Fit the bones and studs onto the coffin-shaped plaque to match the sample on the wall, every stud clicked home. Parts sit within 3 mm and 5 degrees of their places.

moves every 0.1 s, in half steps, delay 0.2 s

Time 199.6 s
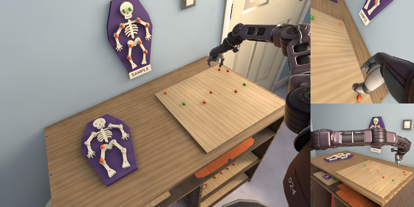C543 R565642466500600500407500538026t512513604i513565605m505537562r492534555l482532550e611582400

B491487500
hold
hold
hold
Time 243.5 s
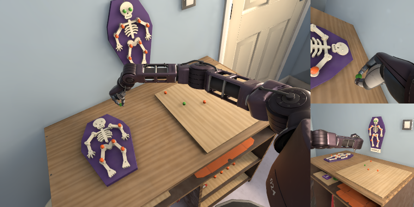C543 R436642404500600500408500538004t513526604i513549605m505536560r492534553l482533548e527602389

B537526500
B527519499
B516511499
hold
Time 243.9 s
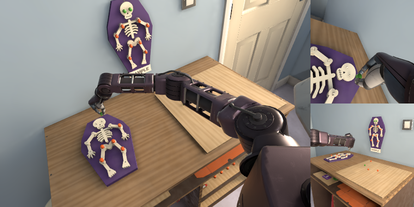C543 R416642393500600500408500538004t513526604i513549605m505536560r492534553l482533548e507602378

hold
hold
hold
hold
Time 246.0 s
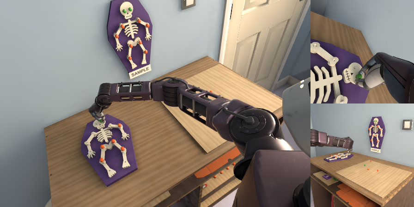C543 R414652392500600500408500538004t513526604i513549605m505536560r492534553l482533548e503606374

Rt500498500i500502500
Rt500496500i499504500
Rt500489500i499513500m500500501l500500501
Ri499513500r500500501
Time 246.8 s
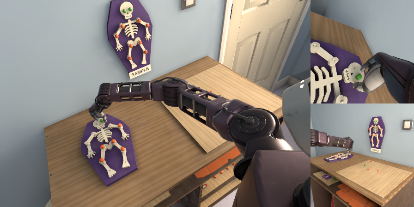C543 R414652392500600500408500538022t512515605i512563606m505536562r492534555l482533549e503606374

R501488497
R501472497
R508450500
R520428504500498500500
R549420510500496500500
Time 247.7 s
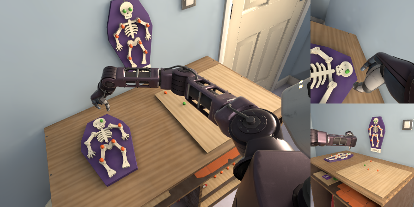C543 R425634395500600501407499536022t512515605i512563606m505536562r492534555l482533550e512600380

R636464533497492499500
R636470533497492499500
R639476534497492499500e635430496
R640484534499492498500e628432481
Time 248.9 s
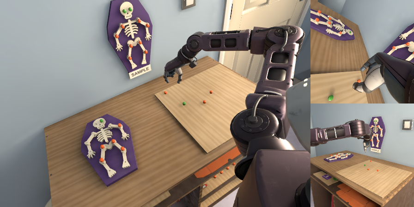C543 R506625415499600500402499522022t512515605i512563606m505536562r492534555l482533550e582573376

R632536532499492498500
R625546532499492498500
R618560530501492497500
R593568523
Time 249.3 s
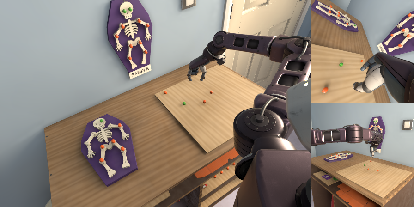C543 R532631422499600500401499517022t512515605i512563606m505536562r492534555l482533550e594579368

R561570514501496497500
R527554506
R507530502
hold
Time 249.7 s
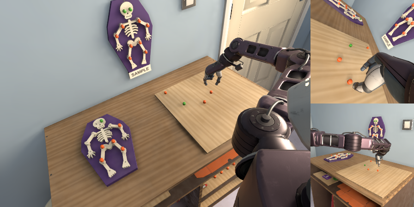C543 R549645426499600500401499513022t512515605i512563606m505536562r492534555l482533550e597589365

hold
hold
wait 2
R495500497
R493500498
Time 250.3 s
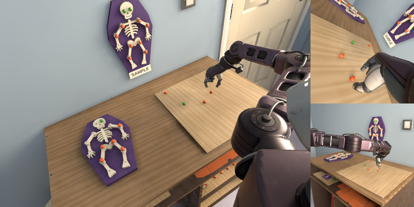C543 R550647427500600500401500513022t512515605i512563606m505536562r492534555l482533550e597591366

hold
hold
hold
R499512496t500506500i500494500
R499526496
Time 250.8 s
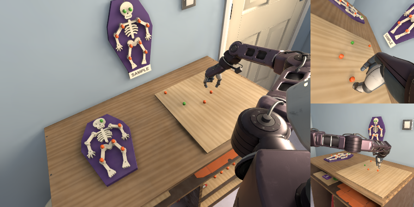C543 R549647427500600500401500513022t512515605i512563606m505536562r492534555l482533550e597591366

R499538496t500506500i500494500
R497538499t500505500i500493500
R497526499t500505500i500494500
R497512499t500505500i501493500
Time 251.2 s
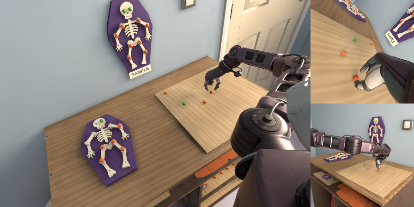C543 R549653427500600500401500513013t512521605i512557606m505536562r492534555l482533550e596593366

Rt500505500i501493500
Rt500505500i501493500
Rt500501499i500496499
Rt501504499i501495498m500500499r500500499
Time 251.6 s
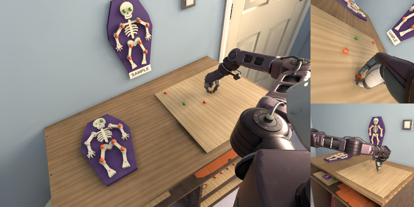C543 R549655427500600500401500513005t512526605i513550606m505536562r492534555l482533550e596595366

Rt501505498m500500498r500500498l500500499
Rt501508499i501495499l500500498
Rt500507499m500500498r500500498
hold
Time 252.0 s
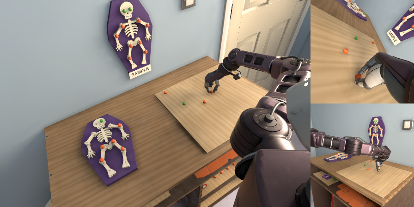C543 R549655427500600500401500513004t513526605i513549606m505536561r492534554l482533549e596595366

hold
Ri501494498m500500498r500501499l501501499
hold
R499492496t501505498
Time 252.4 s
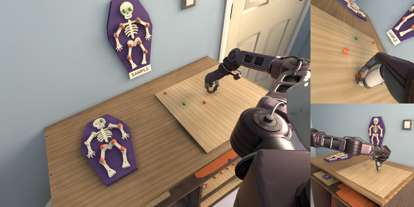C543 R549655427500600500401500513003t512527605i513549606m506536559r492534552l482533547e596595366

R499480496
R495462497t501505499i500495499m500500501
R488444495i500496499l500499501
R467432487t501504499r500499501
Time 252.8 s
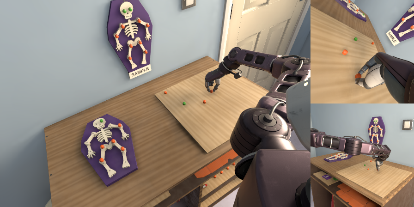C543 R549653427500600500401500513004t512527605i514549606m506536558r492535552l482534547e596594366

R433428473500498500500
R401444460500494500500
R381466453500492500500
R371484450498492501500m500500501
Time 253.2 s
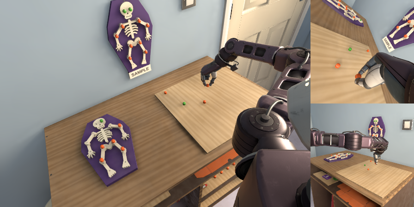C543 R541640423500600500401500512004t512526605i513549606m506536559r492534553l482533548e597588366

R369494451498494501500
R371498450501494502500
R371500448501494502500
R371500448501492502500
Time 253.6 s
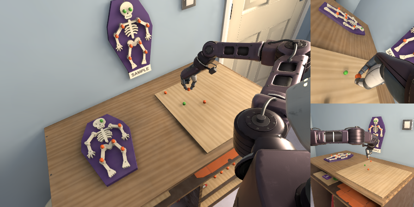C543 R513637413500600500400500507004t513526605i513549606m506536560r492534553l482533548e587581373

R369500449500492500500
R369500449500494500500
R371498448500494500500
R371498448501492502500
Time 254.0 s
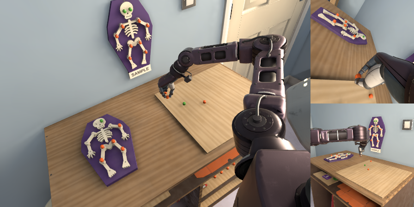C543 R491637405501600500400501502004t513526605i513549606m506536560r492534553l482533548e576580380

R373498448501492502500
R373500450501494502500
R371500448501494502500
R371500448502494499500
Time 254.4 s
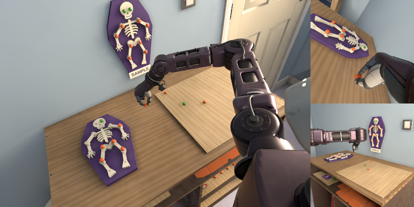C543 R466637395500600499400500497004t513526605i513549606m506536560r492534553l482533548e557584387

R373498450502494499500
R374498451501494502500
R373500450501492502500
R373506450503492501500e376516457
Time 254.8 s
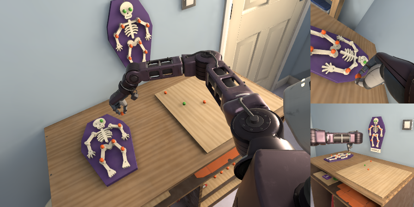C543 R441637386501600499400501493004t513526605i513549606m506536560r492534553l482533548e533591387

R378514452503494501500
R397524459503496501500
R428538472501496502500
R462536487
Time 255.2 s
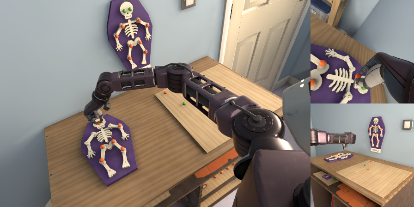C543 R416639376501600499401501488004t513526605i513549606m506536560r492534553l482533548e508595380

R486522496
R500506500503500501500
hold
hold
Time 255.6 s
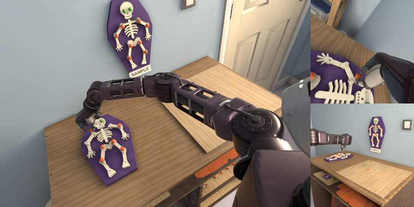C543 R409645374500600499401500487004t513526605i513549606m506536560r492534553l482533548e498599373

hold
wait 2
R506498498
hold
hold
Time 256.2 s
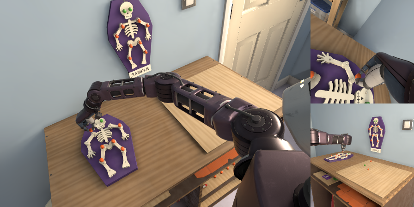C543 R409645374500600500401500487004t513526605i513549606m506536560r492534553l482533548e498599373

hold
R501506497
R501516497
R501518497
R501514497
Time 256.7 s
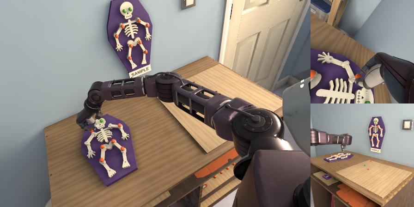C543 R409646374500600500401500487004t513526605i513549606m506536560r492534553l482533548e498599373

R501510497
hold
hold
hold
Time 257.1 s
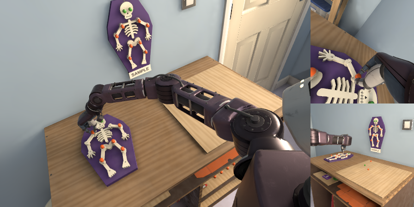C543 R409649374500600500401500487004t513526605i513549606m506536560r492534553l482533548e498600373

Rt501503499i501497499
Rt500501500i500499500
Rt500499500i500501500
Rt500497500i500503500
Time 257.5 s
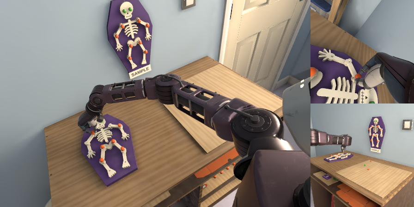C543 R409649374500600500401500487004t513526605i513549606m506536560r492534553l482533548e498601373

Rt500495500i499505500
Rt500487500i499515499m500500501r500500501l500500501
Rt500491500i499512499m500500502r500500502
Rt500495500i500508499l500500501
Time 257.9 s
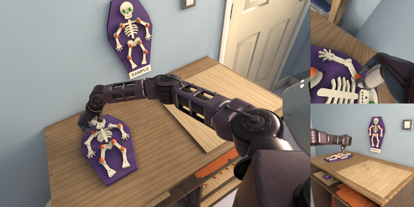C543 R409649374500600500401500487010t513522605i513553606m506536560r492534553l482533548e498600373

Rr500500502l500500501
Rl500500501
R501496497m500500501
R501482497
R508464500500502500500
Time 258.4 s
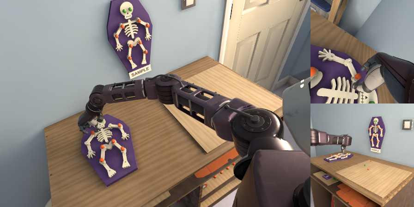C543 R409649374500600500401500487022t513515605i513563605m506536562r492534555l482533549e498600373

R535446510500510500500
R570440522500520500500
R606452536500528500500
R629474544500534500500
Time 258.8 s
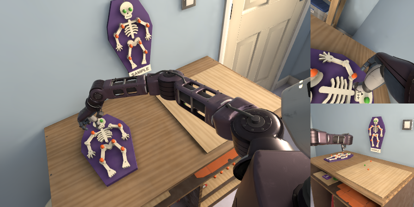C543 R413642375500600500400500491022t513515605i513563605m506536563r492534556l482533550e501598375

R636490546500538500500
R638498547499540498500
R638500547497538499500
R641500548497538499500
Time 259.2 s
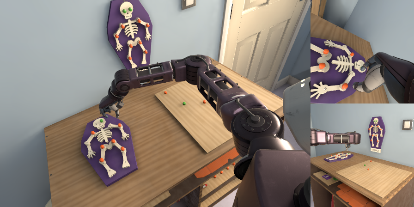C543 R437637384499600501401499514022t513515605i513563605m506536563r492534556l482533550e524593386

R641500548499540498500
R638500547499540498500e624466486
R636500547499538498500e618468476
R638500547499538498500e615470466
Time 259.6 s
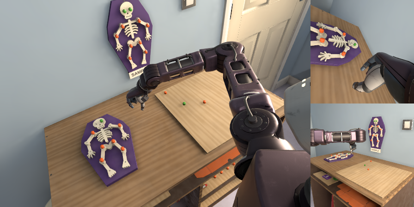C543 R464637393499600500408499540022t513515605i513563605m506536563r492534556l482533550e550586388

R639500549499540498500e608466458
R636502547499540498500e602470451
R634512548499538498500e593476448
R625522545499536498500e581486450
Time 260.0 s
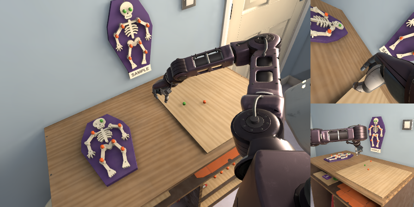C543 R495637404500600500424500565022t513515605i513563605m506536563r492534556l482533550e578578379

R594538533499528498500
R561550521499518498500
R526538509
R507520502
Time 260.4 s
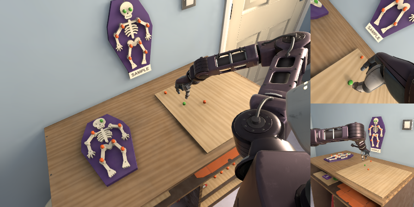C543 R513643411500600500437500578022t513515605i513563605m506536563r492534556l482533550e588577372

hold
R497502497
hold
hold
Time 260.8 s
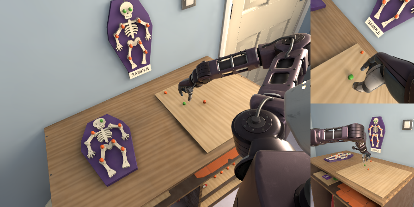C543 R516647411500600500439500579022t513515605i513563605m506536563r492534556l482533550e589578371

hold
hold
hold
R495500497
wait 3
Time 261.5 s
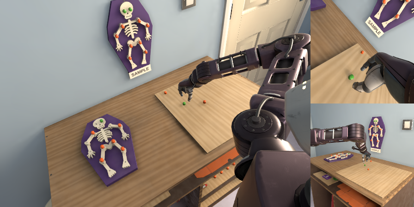C543 R515647411500600500439500579022t513515605i513563605m506536563r492534556l482533550e589578372

R492512496503502501500t500506500i500495500
R488524495
R488538495t500506500i500495500
R492542496t500506500i500495500
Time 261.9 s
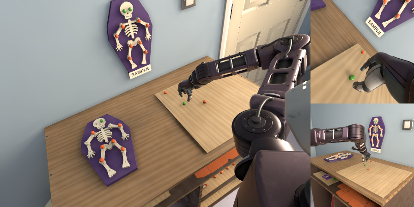C543 R514649411499600501439499580017t513519605i513560605m506536563r492534556l482533550e588580373

R497530497t500505500i500495500
Rt500505500i500495500
R499502498t500505500i501495500
Rt500506500i501495500
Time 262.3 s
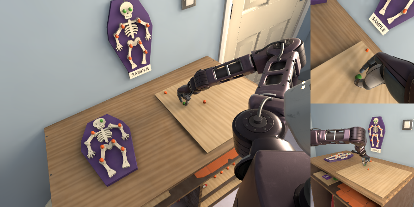C543 R513655411499600501439499580008t513525605i513555605m506536563r492534556l482533550e587582374

Rt500506500i501495500
Rt500502499i500498499
Rt500504498i500496498m500500498r500500499l501500499
Rr500500498
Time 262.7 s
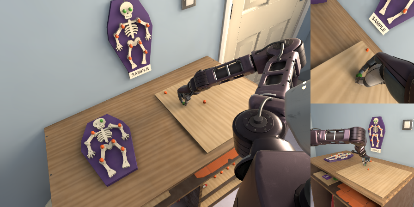C543 R513655411499600501439499580003t513529606i513552606m506536563r492534556l482533550e587582374

Rt500506498i500494499m500500497r500500497l500500498
hold
hold
hold
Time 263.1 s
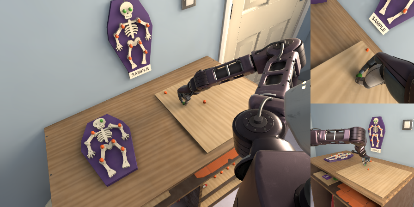C543 R514655411499600501439499580003t513529604i513551605m506537560r492534553l482533548e587582374

hold
R499486498m500500499r500501499
R497468499t501505499i501495499
R488444495e506482494
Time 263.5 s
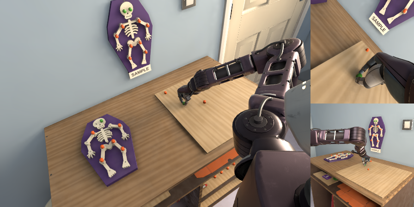C543 R513655411499600501439499580003t513529604i513551606m506536559r492534553l482533548e587582374

R470428492500498500500e496484501
R434428483500494500500r500500501e469494520
R396440476500492500500m500500501
R366464468499490498500t500504499
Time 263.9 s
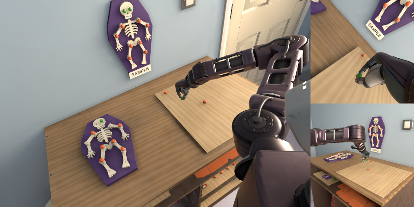C543 R510644410499600501439499579003t513529605i513551606m506536559r492535552l482533548e587579373

R358484467499490498500
R353496466500490500500
R355498466501490502500
R355498466501490502500
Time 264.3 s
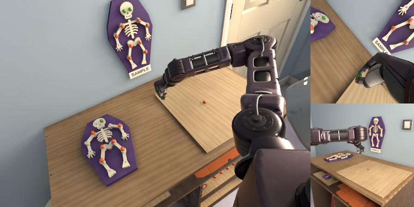C543 R485637405500600500434500575003t513529605i513551606m506536559r492535553l482533548e571581382

R355498466500490500500
R357500465502490499500
R357498465503488501500
R358498467501488502500
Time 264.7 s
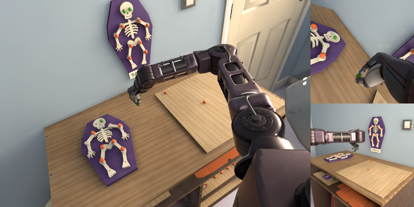C543 R457637399500600499429501570003t513529605i513551606m506536559r492535553l482533548e545588388

R358500467501490502500e365516463
R360508466501490502500
R365514469503490501500
R396530476503492501500
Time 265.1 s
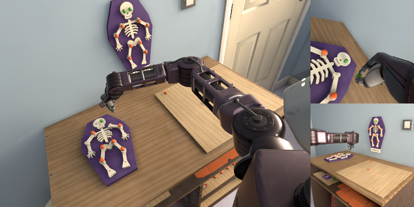C543 R428638392501600499424501565003t513529605i513551606m506536559r492535553l482533548e518593384

R430540484
R469532493503498503500
R489516499
hold
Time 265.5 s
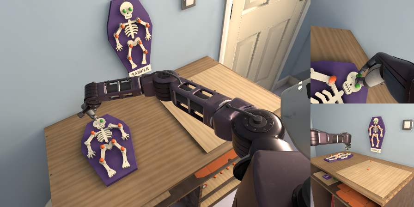C543 R409644388501600499421501561003t513529605i513551606m506536559r492535553l482533548e497596372

R503500501
hold
hold
hold
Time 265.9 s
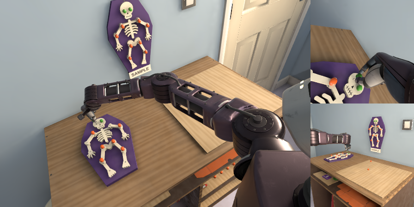C543 R408646388500600500421500561003t513529605i513551606m506536559r492535553l482533548e495597371

hold
hold
R506496498
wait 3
R502508499
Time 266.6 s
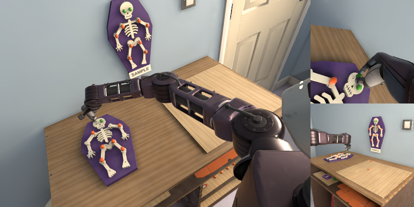C543 R409645388500600500421500561003t513529605i513551606m506536559r492535553l482533548e496597372

R502516499
R499522498498500501500
R499520498
R501518497
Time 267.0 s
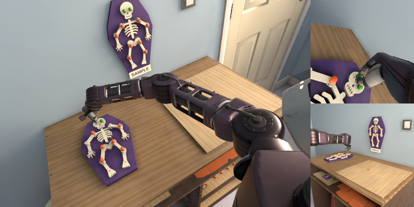C543 R409647388500600500421500561003t513529605i513551606m506536559r492535553l482533548e496598372

R501512497
R501508497
hold
hold
